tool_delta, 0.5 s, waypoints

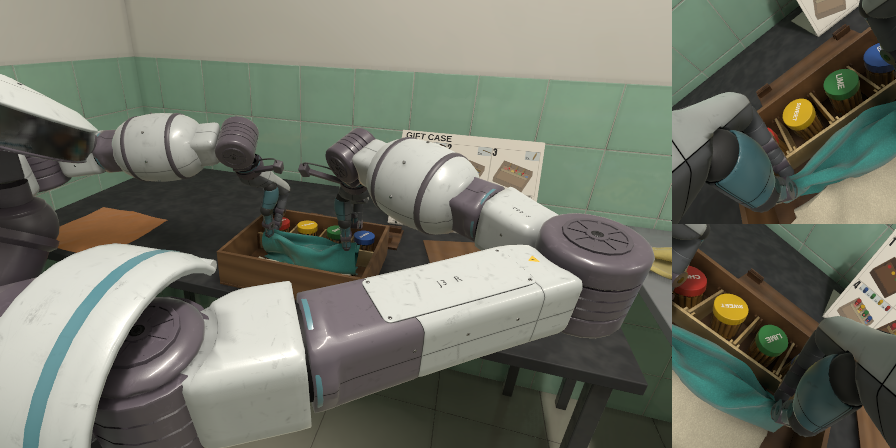R 40 455 865, -2 99 -12, 22 12 97, 0, tips 21 45 153, 25 65 155, 9 55 83. L -146 455 924, -4 99 -10, -38 -11 -92, 0, tips 21 -44 154, 25 -64 155, 9 -56 78. Base. Camera 1334, 1 43 90, 100 -3 0

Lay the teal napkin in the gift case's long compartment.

R503469532510500500500t500507498i501492497m500500500 L503531531489500500500t501489497i501510497m500501500 B500500500
